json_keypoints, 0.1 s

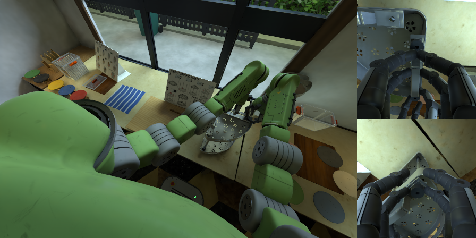R 629 -185 317, 1 0 -100, -67 -75 -1, 20, tips 18 -18 147, 18 18 147, -18 21 147, -18 -21 147. L 614 -63 338, 0 0 -100, 100 2 0, 0, tips 18 6 144, 18 -5 143, -18 -14 146, -18 12 146. Base. Camera 98 29 905, 47 24 -85, 45 -89 0
{"right": {"points": [628.2, -185.2, 437.0, 642.2, -169.9, 317.1, 615.7, -199.6, 316.8], "thumb": [18.4, -17.6, 146.8], "index": [18.4, 18.2, 146.7], "middle": [-18.4, 20.5, 146.9], "ring": [-18.4, -20.8, 147.0]}, "left": {"points": [613.8, -63.5, 458.0, 623.6, -63.0, 338.0, 603.6, -63.4, 338.0], "thumb": [18.4, 6.4, 143.6], "index": [18.4, -5.2, 142.9], "middle": [-18.4, -14.3, 146.1], "ring": [-18.4, 12.0, 146.1]}, "base": [0.0, 0.0, 0.000]}

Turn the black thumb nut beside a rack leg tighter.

{"right": {"points": [624.5, -188.5, 436.9, 639.0, -179.7, 317.1, 611.4, -196.8, 316.8], "thumb": [18.4, -14.6, 144.8], "index": [18.4, 14.2, 144.7], "middle": [-18.4, 13.5, 144.9], "ring": [-18.4, -14.8, 145.0]}, "left": {"points": [613.6, -63.5, 458.4, 626.9, -63.0, 338.4, 599.9, -63.7, 338.5], "thumb": [18.4, 11.6, 145.5], "index": [18.4, -11.8, 145.8], "middle": [-18.4, -10.0, 145.0], "ring": [-18.4, 6.8, 145.0]}, "base": [0.0, -0.1, 0.000]}
